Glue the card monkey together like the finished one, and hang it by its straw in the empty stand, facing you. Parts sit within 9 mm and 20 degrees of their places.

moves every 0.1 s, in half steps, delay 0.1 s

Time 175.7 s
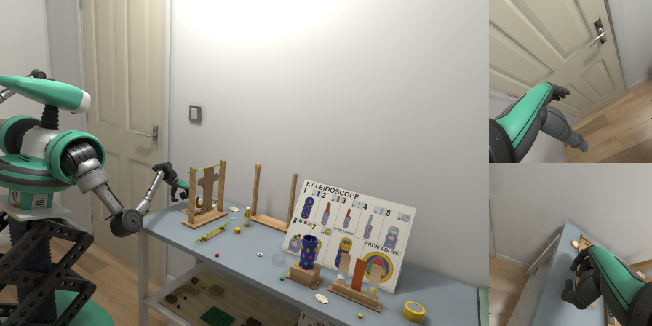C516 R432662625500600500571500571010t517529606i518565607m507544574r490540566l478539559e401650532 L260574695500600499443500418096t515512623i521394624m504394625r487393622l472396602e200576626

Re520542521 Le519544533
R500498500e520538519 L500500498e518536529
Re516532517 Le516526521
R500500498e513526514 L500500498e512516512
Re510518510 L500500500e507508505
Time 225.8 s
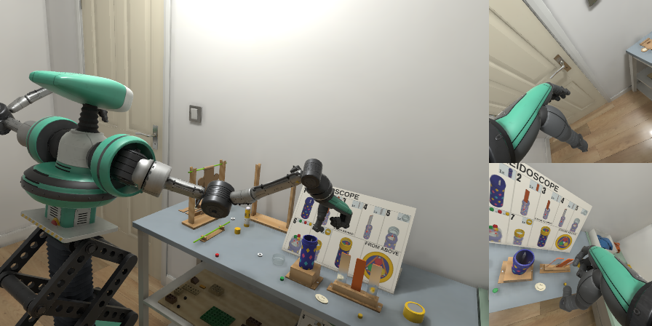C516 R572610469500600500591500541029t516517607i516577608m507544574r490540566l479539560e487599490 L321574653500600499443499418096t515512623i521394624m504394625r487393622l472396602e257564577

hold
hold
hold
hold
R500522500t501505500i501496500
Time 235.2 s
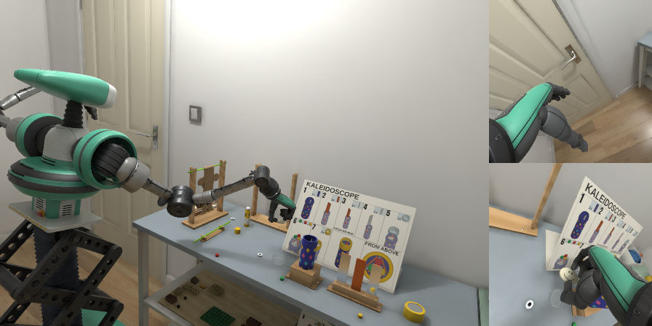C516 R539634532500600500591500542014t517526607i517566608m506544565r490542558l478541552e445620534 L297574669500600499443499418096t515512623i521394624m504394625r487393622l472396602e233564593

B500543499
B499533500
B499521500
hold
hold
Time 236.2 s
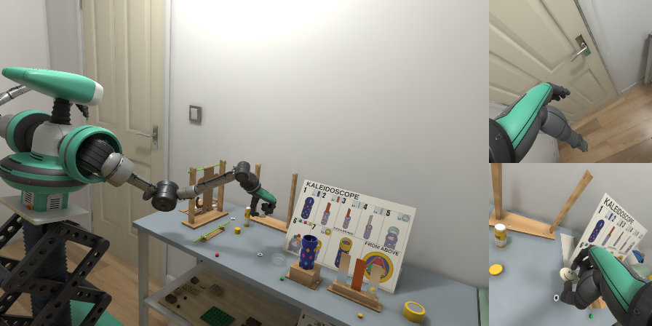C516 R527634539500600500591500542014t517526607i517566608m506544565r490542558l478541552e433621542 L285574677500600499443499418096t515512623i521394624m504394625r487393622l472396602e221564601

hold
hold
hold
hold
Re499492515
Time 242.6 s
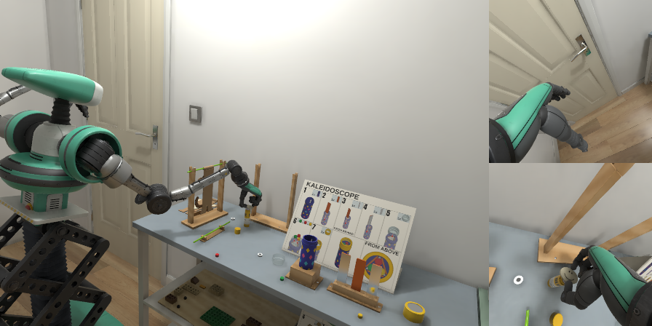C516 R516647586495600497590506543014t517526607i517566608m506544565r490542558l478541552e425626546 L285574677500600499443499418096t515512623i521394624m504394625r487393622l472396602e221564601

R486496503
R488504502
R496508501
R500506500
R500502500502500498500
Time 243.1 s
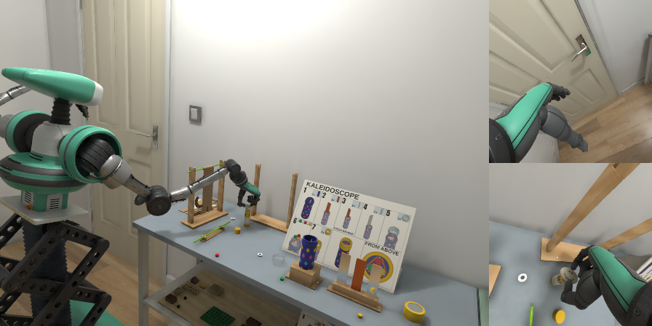C516 R514647586494600497590506543014t517526607i517566608m506544565r490542558l478541552e424627545 L285574677500600499443499418096t515512623i521394624m504394625r487393622l472396602e221564601

R500500500506500489500e489518484
R498500500509500482500e484530468
R498496498506500487500
R500490498
R503490493
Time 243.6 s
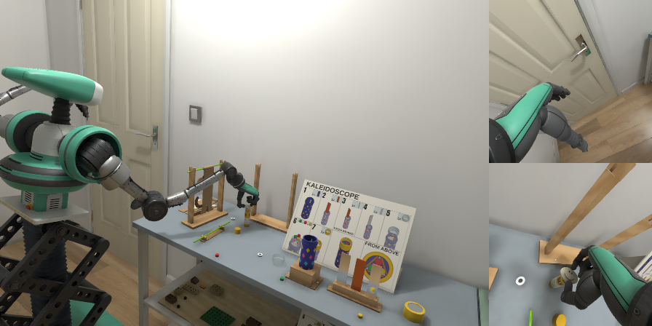C516 R514647586503600501590497543014t517526607i517566608m506544565r490542558l478541552e422632541 L285574677500600499443499418096t515512623i521394624m504394625r487393622l472396602e221564601

R504498487
R502506489
R501508496
hold
R500502500
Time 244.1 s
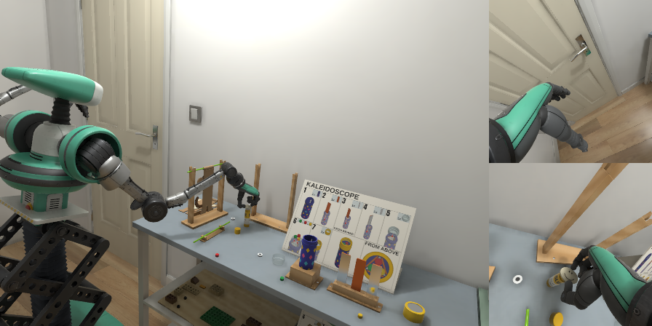C516 R515648585503600501590496543014t517526607i517566608m506544565r490542558l478541552e422632540 L285574677500600499443499418096t515512623i521394624m504394625r487393622l472396602e221564601

R502500500496500509500
R502500500493500518500
R502500500496500511500
R500500500502500498500
R498500500503500493500
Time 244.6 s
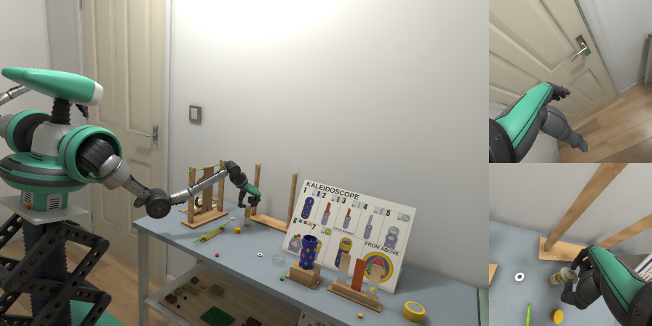C516 R515648585497600499590504543014t517526607i517566608m506544565r490542558l478541552e425629541 L285574677500600499443499418096t515512623i521394624m504394625r487393622l472396602e221564601

hold
hold
hold
R500494500
R500490498
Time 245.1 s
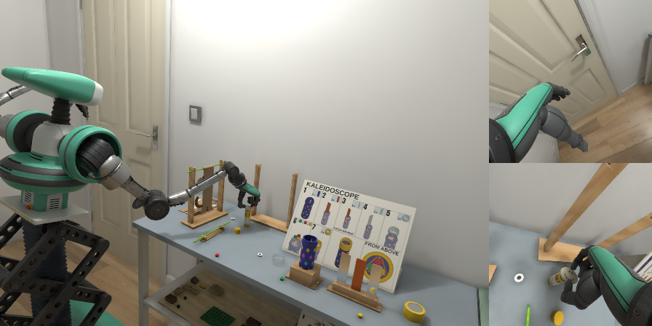C516 R515648585499600500590501543014t517526607i517566608m506544565r490542558l478541552e424630541 L285574677500600499443499418096t515512623i521394624m504394625r487393622l472396602e221564601

R500492498503500493500
R500498500504500489500
R498506500
R500510498
hold
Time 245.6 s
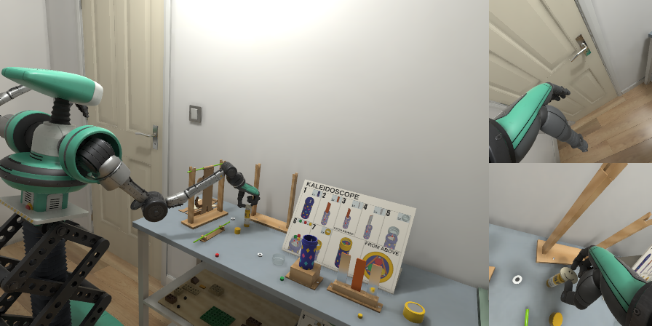C516 R515647585504600501590496543014t517526607i517566608m506544565r490542558l478541552e422632540 L285574677500600499443499418096t515512623i521394624m504394625r487393622l472396602e221564601

R500504500500500502500
R500502502496500511500
R502502502491500518500
R502496500492500514500
R500492500497500507500
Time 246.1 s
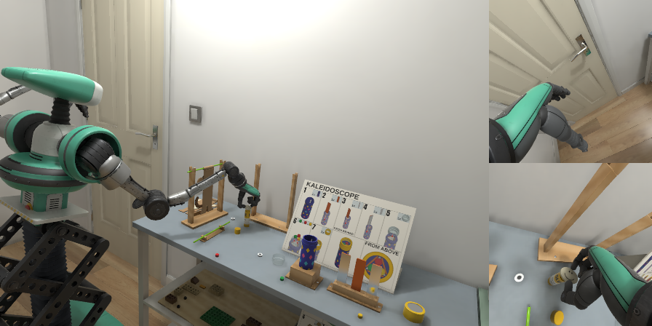C516 R515648585496600498590505543014t517527607i517566608m506544565r490542558l478541552e426628542 L285574677500600499443499418096t515512623i521394624m504394625r487393622l472396602e221564601

R499492506
R496496513
R496504511
R499508504
R500506500
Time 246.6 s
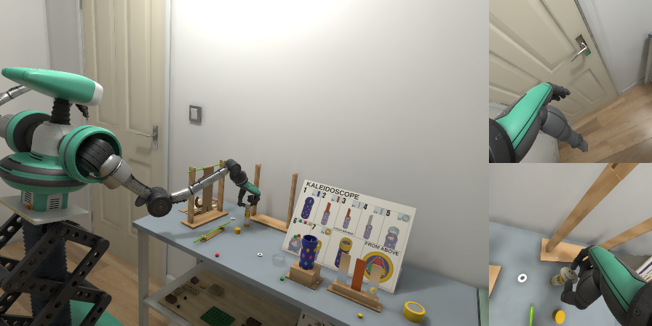C516 R514647587494600497590506543013t517527607i517566608m506544565r490542558l478541552e426628543 L285574677500600499443499418096t515512623i521394624m504394625r487393622l472396602e221564601

R500502498500500498500
R498502498504500489500
R498502500509500482500
R498496500508500486500
R500492498
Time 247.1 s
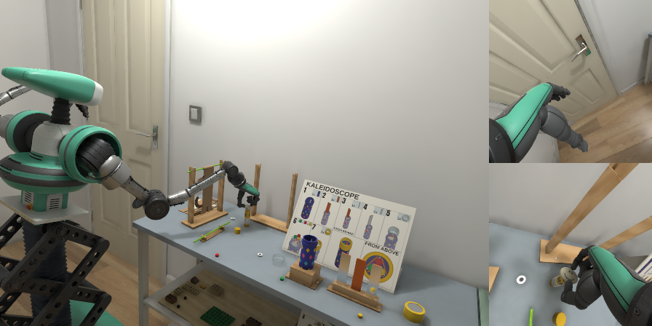C516 R514648587503600501590497543013t517527607i517566608m506544565r490542558l478541552e422632541 L285574677500600499443499418096t515512623i521394624m504394625r487393622l472396602e221564601

R507492497
R513496495
R512502498
R504508499
R500508500
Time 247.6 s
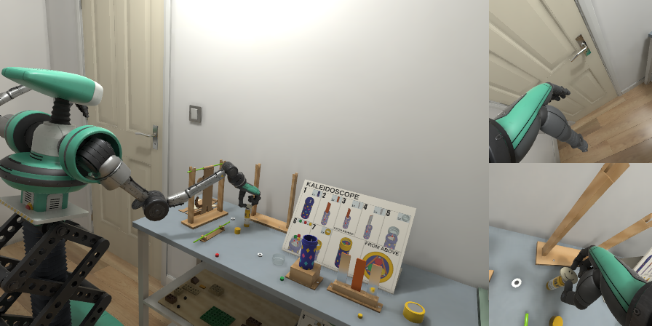C516 R516647586504600502590496543013t517527607i517566608m506544565r490542558l478541552e423631541 L285574677500600499443499418096t515512623i521394624m504394625r487393622l472396602e221564601

hold
R502502500496500509500
R502502500491500518500
R502502500496500511500
R500502500502500498500
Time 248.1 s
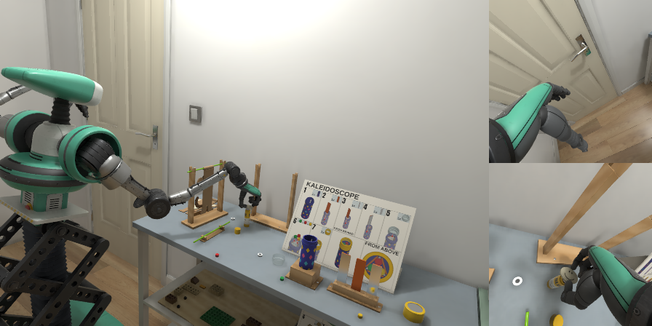C516 R516648586497600499590503543013t517527606i517566608m506544565r490542558l478541552e426628542 L285574677500600499443499418096t515512623i521394624m504394625r487393622l472396602e221564601

R498502500503500493500
hold
hold
R500498500
R500496500
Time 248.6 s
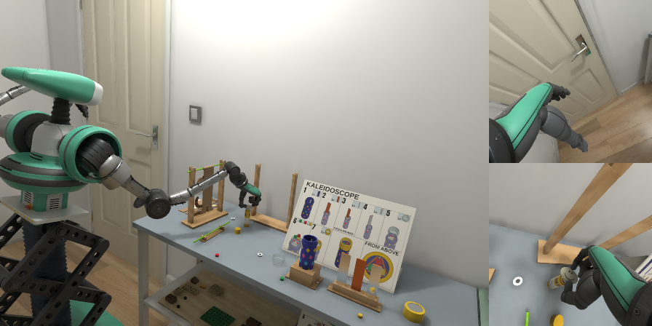C516 R516648586499600500590501543013t517527606i517566608m506544565r490542558l478541552e425629541 L285574677500600499443499418096t515512623i521394624m504394625r487393622l472396602e221564601

R500492500
R500490498
R500486498
R500484500
R500478500
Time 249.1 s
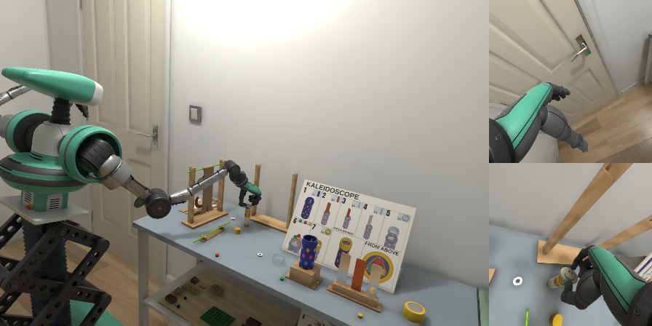C516 R516645586499600500590501543013t517527607i517566608m506544565r490542558l478541552e425628542 L285574677500600499443499418096t515512623i521394624m504394625r487393622l472396602e221564601

R500466500
R500432500
R500400498
R500380498
R498376500
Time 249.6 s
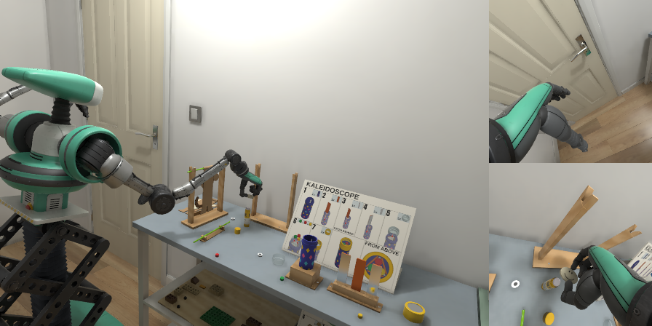C516 R516629586499600500590501543013t517527607i517566608m506544565r490542558l478541552e431621545 L285574677500600499443499418096t515512623i521394624m504394625r487393622l472396602e221564601

R495374507
R491380518500496502500
R482392542500492502500
R472410568500488500500
R461442595500484500500
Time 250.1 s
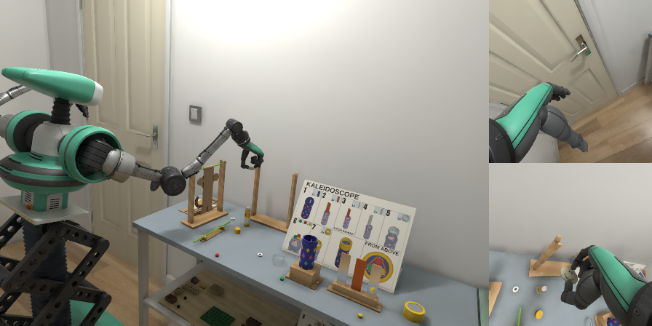C516 R513598592499600500588501547013t517527607i517566608m506544565r490542558l478541552e438602553 L285574677500600499443499418096t515512623i521394624m504394625r487393622l472396602e221564601

R453470609500482500500
R446490612500480500500
R437496608502478498500
R420500595502478500500e483506517
R405498579502478500500e492516501
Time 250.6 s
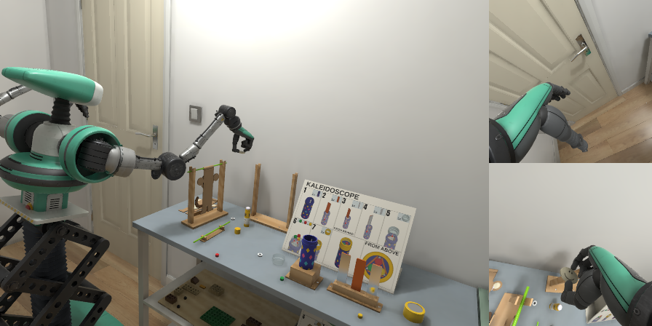C516 R501592617499600499580501560013t517527607i517566608m506544565r490542558l478541552e433596562 L285574677500600499443499418096t515512623i521394624m504394625r487393622l472396602e221564601

R393502557502478500500e495528493
R384504542502476500500e489536494
R382522531500478502500e490546488
R389542525500480502500e485556487
R414576516500484502500e478570480
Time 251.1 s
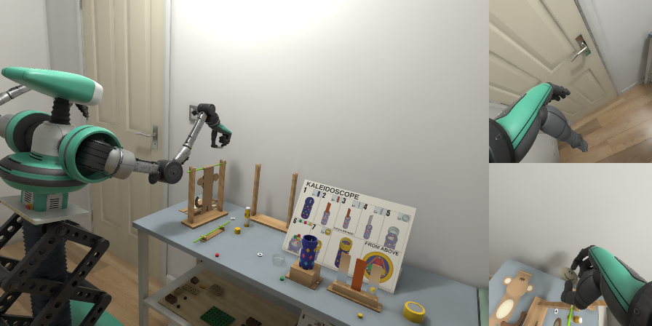C516 R473593633501600500567500575013t517527607i517566608m506544565r490542558l478541552e430604561 L285574677500600499443499418096t515512623i521394624m504394625r487393622l472396602e221564601

R441602511500488502500
R471620506
R490626500
R500626498
R502624498500500500500
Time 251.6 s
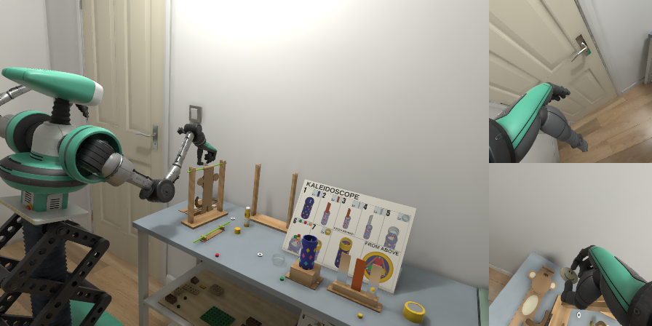C516 R459623635500600500560500580013t517527607i517566608m506544565r490542558l478541552e422626551 L285574677500600499443499418096t515512623i521394624m504394625r487393622l472396602e221564601

R502626500
R500626500
R500618500
R500606500
R500582500
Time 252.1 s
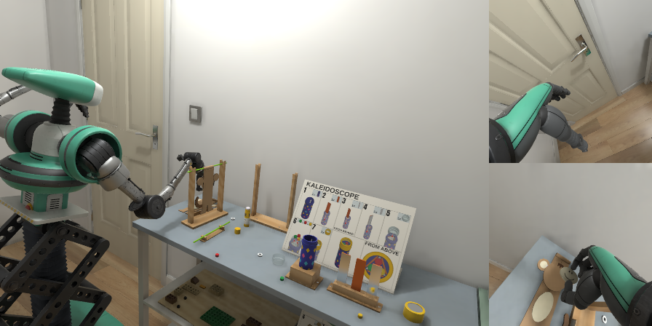C516 R460655635500600500560500580013t517527607i517566608m506544565r490542558l478541552e416636541 L285574677500600499443499418096t515512623i521394624m504394625r487393622l472396602e221564601

R500556500
R500528500
R500510498
hold
hold
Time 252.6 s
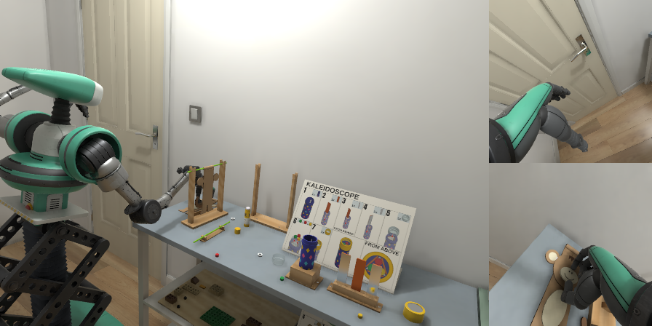C516 R459666635500600500560500580013t517527607i517566608m506544565r490542558l478541552e414638539 L285574677500600499443499418096t515512623i521394624m504394625r487393622l472396602e221564601

hold
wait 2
R500498498500496500500
R497498494500490500500
R497502494500490500500
R497506496
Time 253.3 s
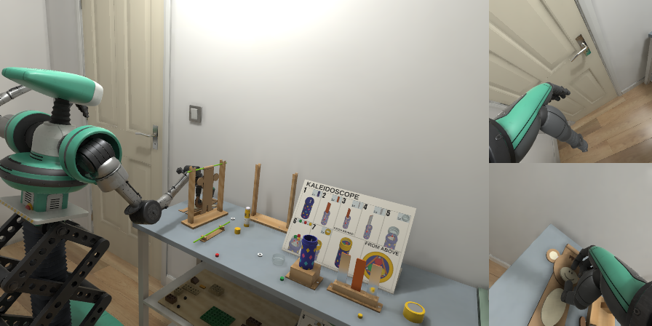C516 R459665634500600500556500583013t517527607i517566608m506544565r490542558l478541552e415638538 L285574677500600499443499418096t515512623i521394624m504394625r487393622l472396602e221564601

R500508498
R500506500
R500504500
hold
R500502498
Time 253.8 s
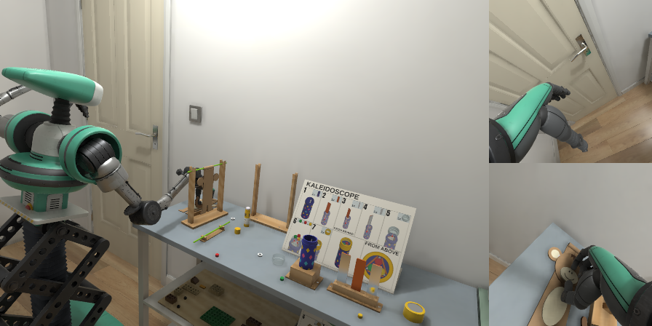C516 R459667634500600500556500583013t517527607i517566608m506544565r490542558l478541552e415638538 L285574677500600499443499418096t515512623i521394624m504394625r487393622l472396602e221564601

R500502500
R500502500
R500502500
R500502500
R500502500
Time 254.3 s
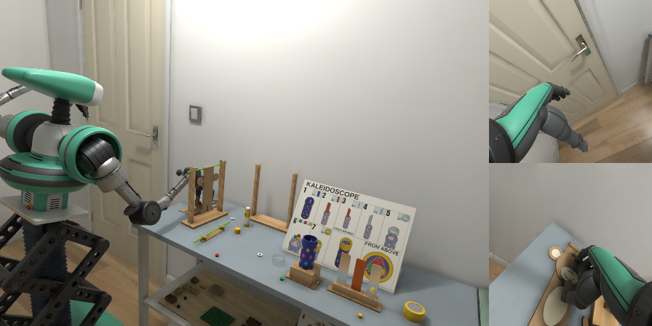C516 R459668634500600500556500583013t517527607i517566608m506544565r490542558l478541552e414638538 L285574677500600499443499418096t515512623i521394624m504394625r487393622l472396602e221564601

R500500500
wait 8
R500502500
hold
hold
R500504500
hold
R500502500
hold
hold
R500500498t500501500i501497499
R500498498i500499500
R500494500t500499500i500501500
R500488500t500498500i500502500
R500474500t500497500i500503500
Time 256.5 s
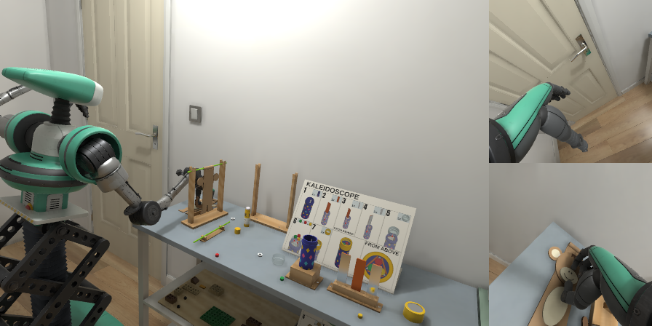C516 R459667634500600500556500583015t517526607i517567608m506544565r490542558l478541552e414638538 L285574677500600499443499418096t515512623i521394624m504394625r487393622l472396602e221564601

R500456500t499497500i499504500m500500503r500500502l500500502
R500424500t500498500m500500506l500500503
R500396500m500500506r500497504l500500503
R500380500m500500505r500497504l501498504
R500376500r500498503
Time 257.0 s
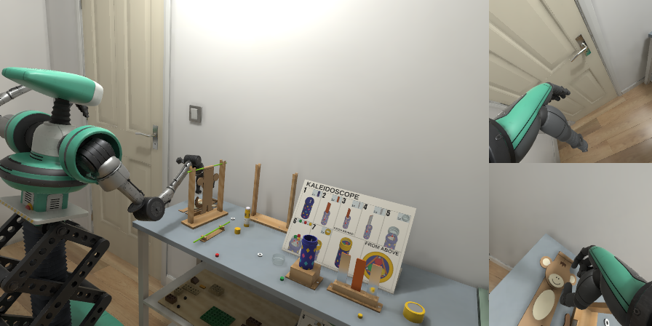C516 R459645634500600500556500583020t517523607i517571608m506544572r490539562l478540556e419633543 L285574677500600499443499418096t515512623i521394624m504394625r487393622l472396602e221564601

R498374498m500500502r500500502l501499503
R498374498l500500502
R500374500r500501501
R502374500r500501501
R505376495500498500500
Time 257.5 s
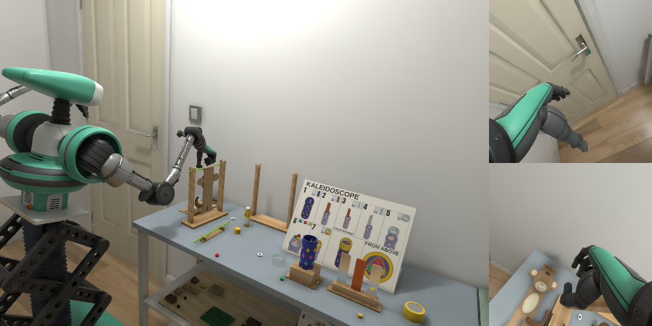C516 R459612634500600500556500583020t517523607i517571608m506544574r491540565l479539559e426619554 L285574677500600499443499418096t515512623i521394624m504394625r487393622l472396602e221564601

R515382485500494500500r500501501
R544410461498484500500
R572444438498472500500
R591476422500466500500
R596492417500466500500
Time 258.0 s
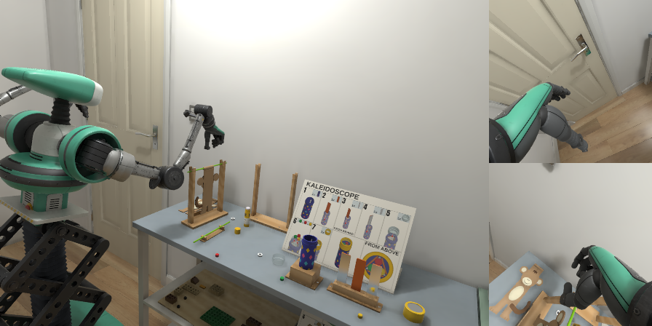C516 R472592623500600499540501592020t517523607i517571608m506544574r491540566l479539559e435606554 L285574677500600499443499418096t515512623i521394624m504394625r487393622l472396602e221564601

R596498417500466500500
R593502419500466500500
R587522424500466500500
R577548432500470500500
R551582456500482500500
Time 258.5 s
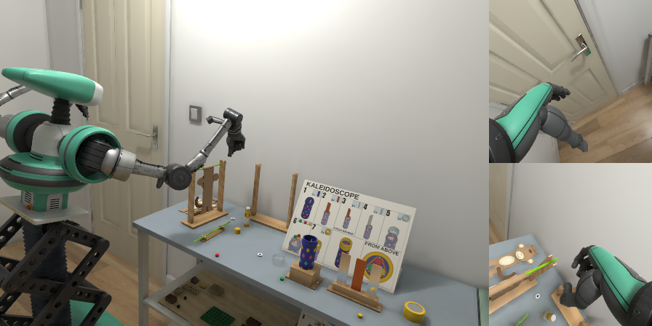C516 R494595604500600500513500599020t517523607i517571608m506544574r491540566l479539559e443601544 L285574677500600499443500418096t515512623i521394624m504394625r487393622l472396602e221564601

R525610481500492498500
R507624497
R500624500
R498624500
R500624500
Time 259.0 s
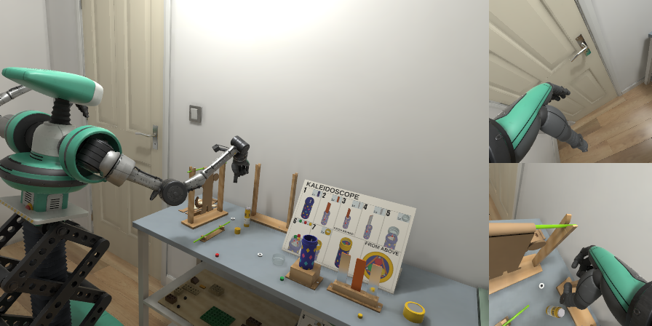C516 R499628600500600500507500600020t517523607i517571608m506544574r491540566l479539559e440616533 L285574677500600499443499418096t515512623i521394624m504394625r487393622l472396602e221564601

R500624500e469548488
R500624500
R500618500
R502606500
R502580500
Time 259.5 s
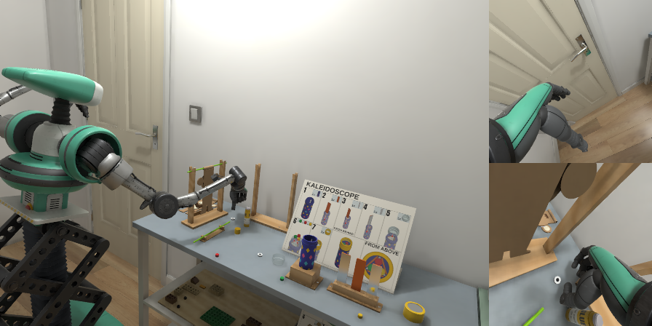C516 R499657600500600499507501600020t517523607i517571608m506544574r491540566l479539559e434625531 L285574677500600499443499418096t515512623i521394624m504394625r487393622l472396602e221564601

R500556500
R498528500
hold
R500498500
hold
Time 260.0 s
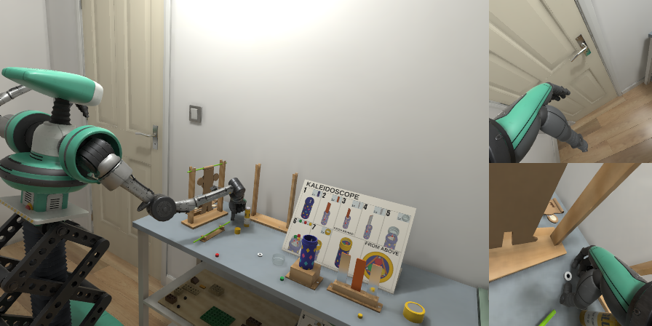C516 R499668600500600500507500600020t517523607i517571608m506544574r491540566l479539559e432627530 L285574677500600499443499418096t515512623i521394624m504394625r487393622l472396602e221564601

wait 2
R500502500t500503500i500498500
R500504500t500503499i500497499m500500499r499500499l500500499
R498508498t500502500m500500501r499500500l501500500
R498508498t500500499m500500501
R500508500t500502499i500497499m500500498r500500499l500500499
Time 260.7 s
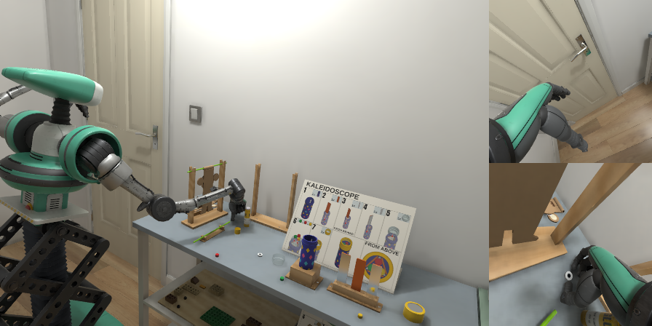C516 R499669600500600499507501600016t517525606i517568607m506544574r490540565l479539559e431628530 L285574677500600499443499418096t515512623i521394624m504394625r487393622l472396602e221564601

R500506500t500502500i500498500m499500500r500500501l500500501
R500504500t500501500i500498500m500500499r501500500l500499500
R500504500t500500501i500500501m500500501r500500501l500500501
R500504500t500501500i500499500
R500504500t501503499i501497499m500500498r500500497l500501498
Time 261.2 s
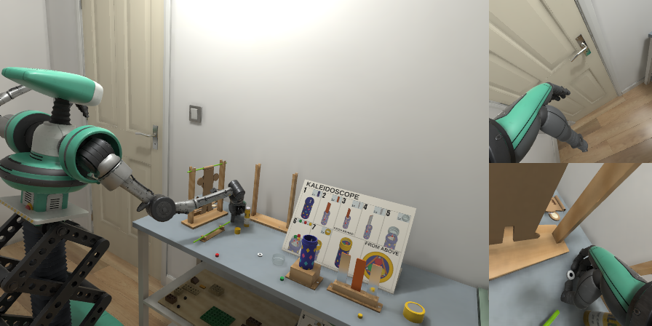C516 R499671600500600499507501600013t517527606i517567608m506543574r490540566l478539560e431628530 L285574677500600499443499418096t515512623i521394624m504394625r487393622l472396602e221564601

R500504500t501500500i500500501m500500501r500500501l501500500
R500504500i500501501r500500501
R500504500t500499501
R500500500i499502501
hold
Ri499502501
Ri499502501
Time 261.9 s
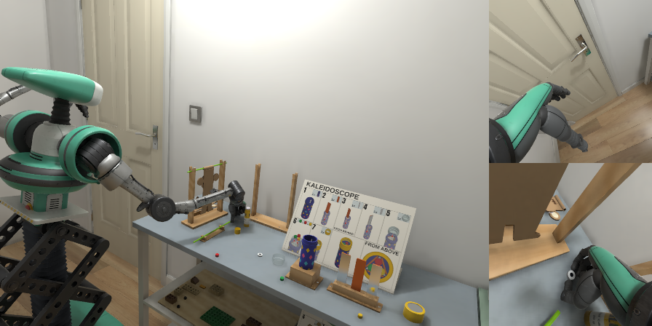C516 R499671600500600500507500600012t518527607i517566607m506543574r490540566l479539560e431628530 L285574677500600499443499418096t515512623i521394624m504394625r487393622l472396602e221564601

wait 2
Rt500505500i500496501
Ri501495500
hold
Rt500502500i501495500
Rt500498499i500499499
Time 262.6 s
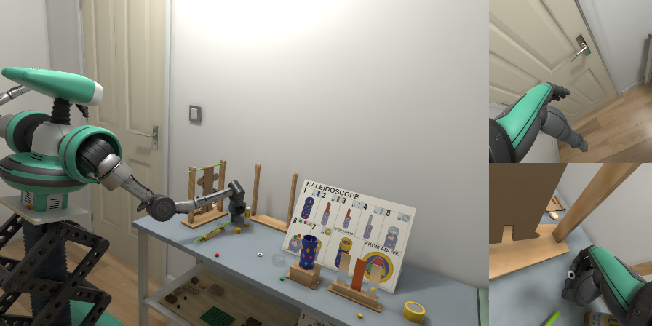C516 R499671600500600500507500600006t518532607i518562608m506543574r490540566l479539560e431628530 L285574677500600499443499418096t515512623i521394624m504394625r487393622l472396602e221564601

Rt500501498i500497498m500500497r500500497l500500498
Rl500500497
Ri500498500m500500497r500500497
Rt500501500m500500497r500500497l500500497
Rm500500497l500501498
